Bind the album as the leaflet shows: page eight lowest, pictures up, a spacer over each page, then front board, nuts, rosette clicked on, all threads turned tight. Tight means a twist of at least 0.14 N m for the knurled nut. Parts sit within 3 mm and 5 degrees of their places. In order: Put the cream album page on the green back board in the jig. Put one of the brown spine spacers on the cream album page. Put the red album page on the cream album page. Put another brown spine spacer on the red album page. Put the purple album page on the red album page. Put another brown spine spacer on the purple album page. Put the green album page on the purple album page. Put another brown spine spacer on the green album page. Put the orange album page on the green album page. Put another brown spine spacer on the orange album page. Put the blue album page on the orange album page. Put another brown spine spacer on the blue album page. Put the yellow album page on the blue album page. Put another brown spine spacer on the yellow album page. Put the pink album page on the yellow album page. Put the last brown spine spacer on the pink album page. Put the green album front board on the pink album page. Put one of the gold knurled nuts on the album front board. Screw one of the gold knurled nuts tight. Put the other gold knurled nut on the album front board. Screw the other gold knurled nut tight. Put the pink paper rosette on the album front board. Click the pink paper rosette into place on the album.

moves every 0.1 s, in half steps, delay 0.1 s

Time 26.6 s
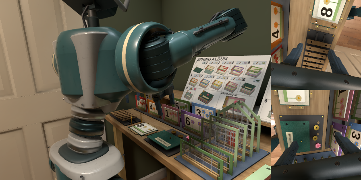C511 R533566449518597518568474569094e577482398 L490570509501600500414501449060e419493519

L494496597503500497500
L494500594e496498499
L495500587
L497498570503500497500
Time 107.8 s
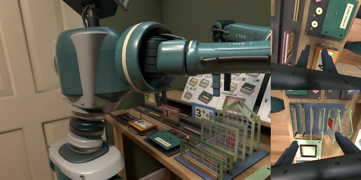C511 R575539403500600500570500571094e584506332 L531566463508599488414501449030e463507513

L597490450488500489500
L597490450488500489500
L592490451488502489500
L587490454488502489500
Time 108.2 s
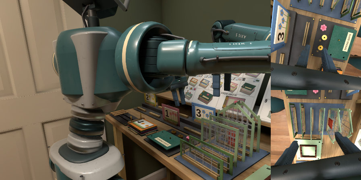C511 R575539403500600500570500571094e584506332 L552564452516597479414503449030e478510504

L570492464490500491500
L550494475493500493500
L526498489
hold
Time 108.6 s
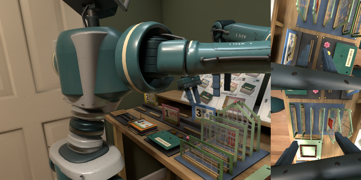C511 R575539403500600500570500571094e584506332 L566562445520594473414504449030e488512495

hold
hold
hold
L515502513500500500496
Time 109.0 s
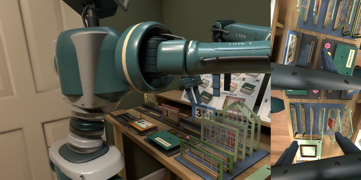C511 R575539403500600500570500571094e584506331 L567562445521594473414504449030e489512494

L534502531
L553504548
L565508559
L556518551
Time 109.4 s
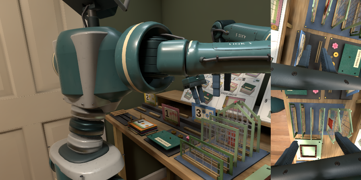C511 R575539403500600500570500571094e584506331 L575563453521594473414504449026e492512491

L540528536
L522544520
L509554508
L501556501
